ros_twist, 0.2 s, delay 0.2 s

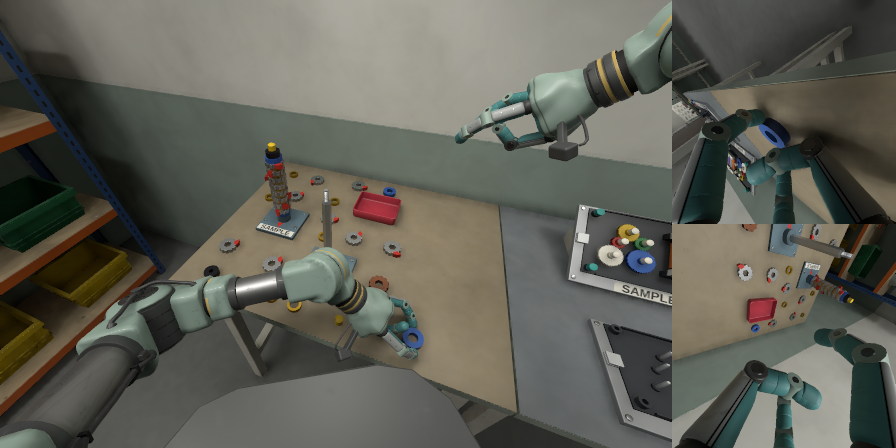R 506 -329 338, 54 46 -71, 54 45 71, 65, tips 0 28 102, 41 23 147, -41 24 147. L 331 -189 5, -24 -65 -72, 24 68 -69, 47, tips 0 -28 103, 29 -17 149, -29 -17 150. Base. Head -9 43. Camera 107 -16 553, 72 -11 -68, -15 -99 0

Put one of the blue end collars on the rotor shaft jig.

right_twist: {linear: {x: 0.000, y: 0.000, z: 0.000}, angular: {x: 0.00, y: 0.00, z: 0.00}}
right_gripper: {position: 0.065}
right_thumb: {thumb_x: 0.000, thumb_y: 0.000, thumb_z: 0.000}
right_index: {index_x: 0.000, index_y: 0.000, index_z: 0.000}
right_middle: {middle_x: 0.000, middle_y: 0.000, middle_z: 0.000}
left_twist: {linear: {x: 0.000, y: 0.000, z: 0.000}, angular: {x: 0.00, y: 0.00, z: 0.00}}
left_gripper: {position: 0.028}
left_thumb: {thumb_x: 0.000, thumb_y: 0.000, thumb_z: 0.000}
left_index: {index_x: -0.022, index_y: 0.008, index_z: -0.001}
left_middle: {middle_x: 0.016, middle_y: 0.007, middle_z: -0.002}
cmd_vel: {linear: {x: 0.000, y: 0.000}, angular: {z: 0.00}}
head: {pan: 0.00, tilt: 0.00}
